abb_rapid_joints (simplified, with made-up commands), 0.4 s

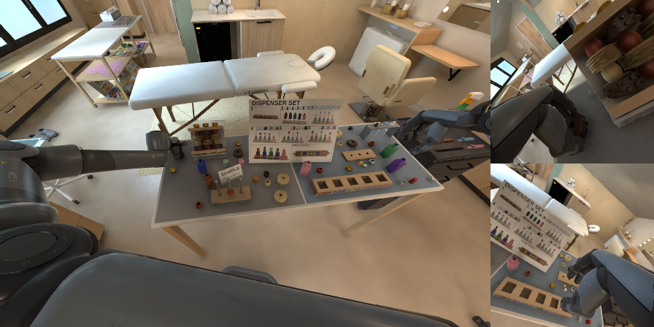R joints 7 66 13 122 64 -84 22, 527 -391 1191, 0 1 -100, 100 9 0, 36, tips 16 20 124, 26 73 125, 6 73 124, -15 73 121. L joints 48 76 -88 89 29 -34 94, 602 440 893, 0 0 -100, -91 -42 0, 46, tips 17 -14 123, 26 -77 125, 6 -78 124, -15 -70 121. Torso joints 776. Base. Camera 124 13 1523, 60 10 -79, 17 -99 0
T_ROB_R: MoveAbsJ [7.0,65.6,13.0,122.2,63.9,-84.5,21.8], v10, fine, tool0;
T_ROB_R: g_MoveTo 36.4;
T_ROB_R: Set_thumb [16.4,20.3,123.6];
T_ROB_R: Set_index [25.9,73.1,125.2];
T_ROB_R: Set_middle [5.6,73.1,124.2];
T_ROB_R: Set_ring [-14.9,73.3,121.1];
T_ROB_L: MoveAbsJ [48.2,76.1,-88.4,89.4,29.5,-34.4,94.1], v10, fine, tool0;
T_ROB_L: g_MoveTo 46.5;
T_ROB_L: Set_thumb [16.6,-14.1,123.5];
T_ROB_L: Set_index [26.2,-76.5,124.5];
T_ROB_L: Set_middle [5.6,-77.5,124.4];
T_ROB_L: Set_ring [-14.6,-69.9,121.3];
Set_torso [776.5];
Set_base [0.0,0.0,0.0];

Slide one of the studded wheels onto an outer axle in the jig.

T_ROB_R: MoveAbsJ [7.2,65.6,12.8,122.1,63.8,-84.5,21.9], v10, fine, tool0;
T_ROB_R: Set_thumb [16.5,20.3,123.6];
T_ROB_R: Set_index [26.4,73.1,125.2];
T_ROB_R: Set_ring [-15.1,73.3,121.1];
T_ROB_L: MoveAbsJ [50.5,79.6,-87.9,93.7,33.4,-36.4,90.9], v80, fine, tool0;
T_ROB_L: g_MoveTo 31.6;
T_ROB_L: Set_thumb [17.8,-27.3,121.3];
T_ROB_L: Set_index [25.3,-68.7,123.5];
T_ROB_L: Set_middle [5.6,-71.8,123.1];
T_ROB_L: Set_ring [-14.9,-69.8,121.3];
